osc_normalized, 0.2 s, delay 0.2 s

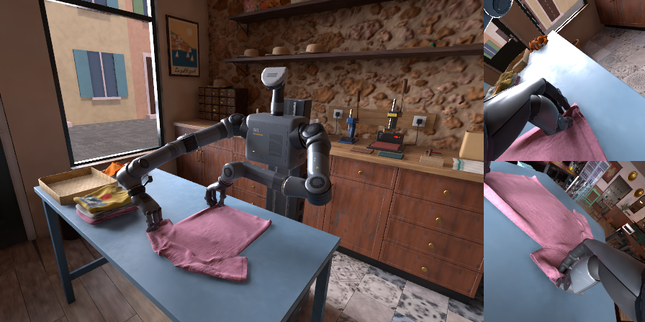R 665 -175 18, 1 2 -100, -5 100 2, 9, tips 16 34 124, 25 59 125, 6 59 125, -13 56 121. L 363 -113 17, 0 0 -100, -4 100 0, 11, tips 16 -33 123, 25 -62 124, 6 -59 124, -14 -59 121. Base. Camera 1138 623 562, -76 -58 -30, -61 79 2

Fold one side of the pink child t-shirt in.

[-0.003, 0.013, 0.000, 0.000, 0.000, 0.000, 1.00, 0.002, 0.015, -0.002, -0.002, -0.024, -0.002, 0.000, -0.021, -0.002, 0.002, -0.018, 0.005, -0.002, 0.014, -0.006, 0.000, 0.000, 0.000, 1.00, 0.001, -0.016, 0.000, -0.001, 0.020, 0.001, 0.000, 0.016, 0.001, 0.002, 0.019, 0.000, 0.000, 0.000, 0.000]
